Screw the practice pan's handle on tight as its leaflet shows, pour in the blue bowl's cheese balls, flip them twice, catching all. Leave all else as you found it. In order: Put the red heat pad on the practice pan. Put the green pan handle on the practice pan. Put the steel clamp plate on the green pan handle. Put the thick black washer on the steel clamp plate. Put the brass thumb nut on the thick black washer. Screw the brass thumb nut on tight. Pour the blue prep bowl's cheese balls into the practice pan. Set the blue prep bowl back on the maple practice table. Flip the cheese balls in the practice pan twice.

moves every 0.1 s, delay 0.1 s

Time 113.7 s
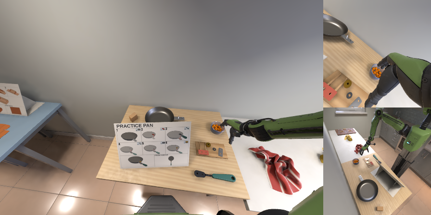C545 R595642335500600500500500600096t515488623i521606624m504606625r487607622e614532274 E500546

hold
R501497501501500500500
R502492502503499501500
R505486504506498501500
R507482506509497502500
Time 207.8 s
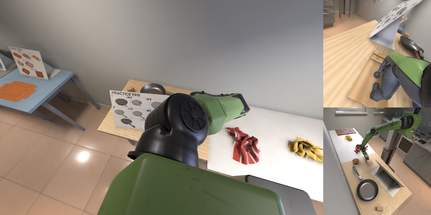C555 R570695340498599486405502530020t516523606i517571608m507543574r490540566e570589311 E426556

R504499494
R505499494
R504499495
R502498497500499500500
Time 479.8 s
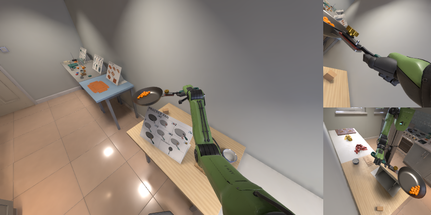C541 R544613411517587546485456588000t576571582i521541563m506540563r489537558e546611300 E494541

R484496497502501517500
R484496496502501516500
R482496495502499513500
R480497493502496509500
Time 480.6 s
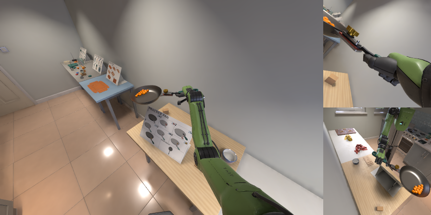C541 R541613408516586548483454587000t576571582i521541563m506540563r489537558e545614298 E494541

hold
hold
hold
R485493497
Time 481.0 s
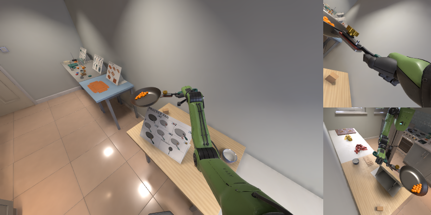C541 R540614408517586548482454587000t576571582i521541563m506540563r489537558e545614297 E494541

R483460494501499512500
R480416490502501516500
R479370475508508532500t495513487i500502500m500500501r501500501
R480350456513514550500i500504501m499500503
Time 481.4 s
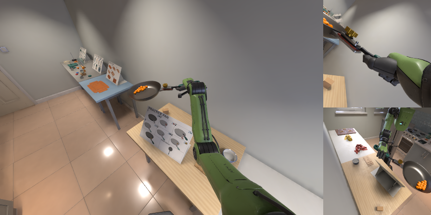C541 R538578401505585553498447585000t577568584i521541565m506540564r490537559e545605304 E494541

R482425473508507532500i500506500m499501503r502501502
R483548512495490495500r502502501
R490637530489485481500t496509491i500503498m500501500r501503498
R501654517493492493500t499505493i500500496m500500495r499501491
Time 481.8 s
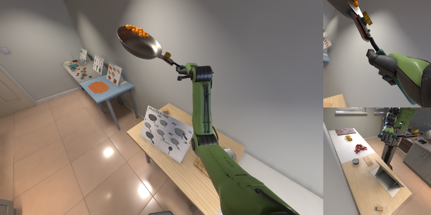C541 R534587405503585552495448585000t575580571i521545565m505541567r492537564e541607306 E494541

R508620499498499505500t497506493i499497494m501500494r499498495
R500558490504500513500t496515483i500496497m500499499r499498497
R488518485505500516500i501496495m501499500r499500496
R481506487t497512485i502497496r499502495
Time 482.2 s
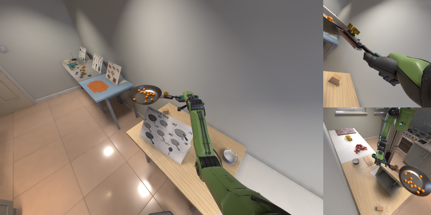C541 R540623403507586551495449586000t577574577i521540563m506540564r491536558e546621291 E494541

Rt497511486i502500497m500500501r499502495
Rt495512486i501502499
R487500501500498510500i500505501
R491499497
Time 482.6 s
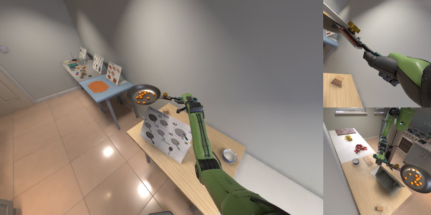C541 R540624402506586551495450586000t577574576i522542563m505540565r490536557e547621287 E494541

R490496494
hold
R484496497
hold
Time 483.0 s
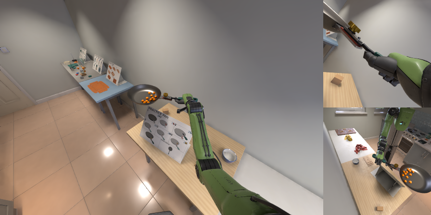C541 R540624402506586551495449586000t577575575i522543564m505540565r490536557e547621289 E494541

hold
hold
hold
hold
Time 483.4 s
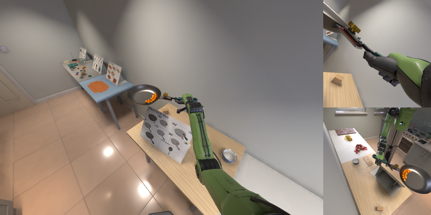C541 R540624402506586551495450586000t577575575i522543564m505540565r490536557e546621289 E494541

hold
hold
hold
hold
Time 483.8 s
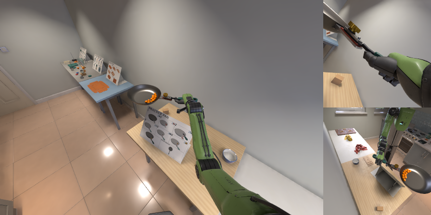C541 R540624402506586551495450586000t577575575i522543564m505540565r490536557e547621288 E494541

hold
hold
hold
hold
hold
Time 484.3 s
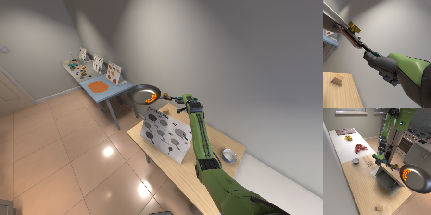C541 R540624402506586551495450586000t577575575i522543564m505540565r490536557e547621289 E494541

hold
hold
R486493499501497508500
R486489502501497507500
R486485504500496505500
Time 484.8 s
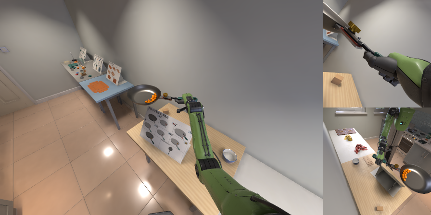C541 R540622403508586551492450586000t577575575i522543564m505540565r490536557e546621290 E494541

R487483505500496504500
R487482505500496504500
R487481505500495504500
R486481505499495503500
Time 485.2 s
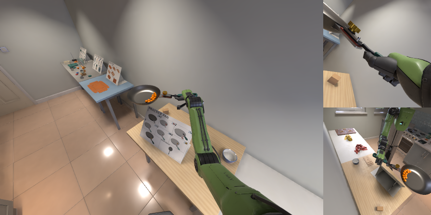C541 R540616407514586549485453587000t577575575i522543564m505540565r490536557e546616294 E494541

R486481505499495504500
R486484504500496505500
R485487502500496506500
R485491500
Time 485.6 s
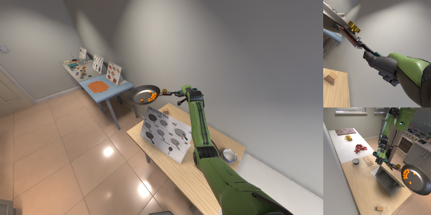C541 R541612409518585549479455587000t577575575i522543564m505540565r490536557e545612299 E494541

hold
hold
hold
hold
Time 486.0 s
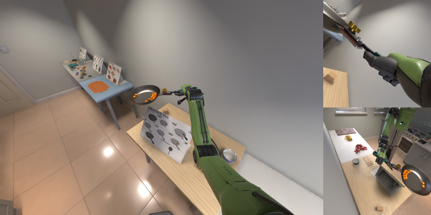C541 R541611409519585548479455587000t577575575i522543564m505540565r490536557e545612299 E494541

hold
hold
hold
hold
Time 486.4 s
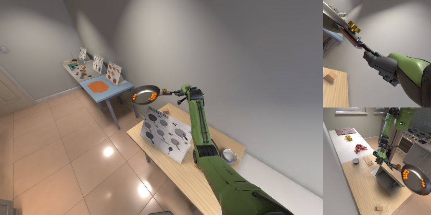C541 R541611409519585548479455587000t578575575i522543564m505540565r490536557e545612299 E494541

hold
R485494498500497509500
R485492499500497508500
R485489500500496507500
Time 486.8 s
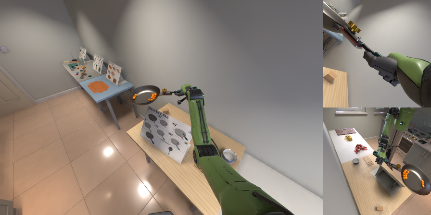C541 R541610409520585548477456587000t578575575i522543564m505540565r490536557e545611300 E494541

R485487500500496506500
R485486501500496506500
R485486501500496506500
R485486500500495506500
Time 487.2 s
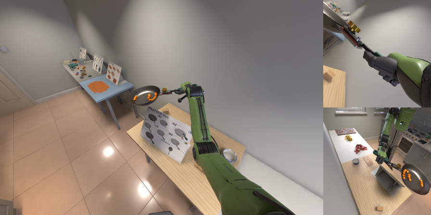C541 R541607411524584548472458587000t577575575i522543564m505540565r490536557e544609302 E494541

R485487500500496506500
R485491499500496507500
hold
hold
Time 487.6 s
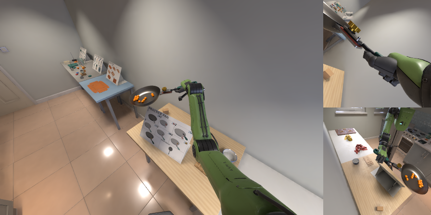C541 R541604411526583549469459586000t577575575i522543564m505540565r490536557e544607303 E494541

hold
hold
hold
hold
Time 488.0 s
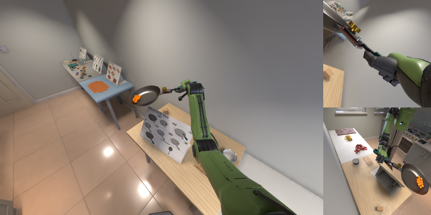C541 R541604411526583549469459586000t578575575i522543564m505540565r490536557e544607303 E494541

hold
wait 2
R484500497500498512500
R484505496500500514500
R484509496500501517500
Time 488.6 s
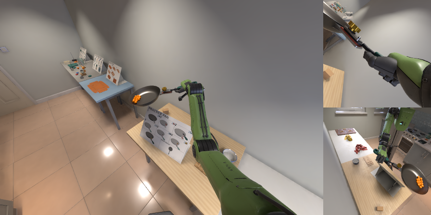C541 R541606411525584548471459586000t578575575i522543564m505540565r490536557e544608302 E494541

R485510496501501517500
R484508496501501516500
R485505496500500515500
hold
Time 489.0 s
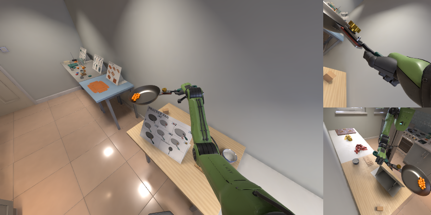C541 R541611411519585548478456587000t578575575i522543564m505540565r490536557e544611300 E494541

hold
hold
R483489496501498511500
R481452493502499513500
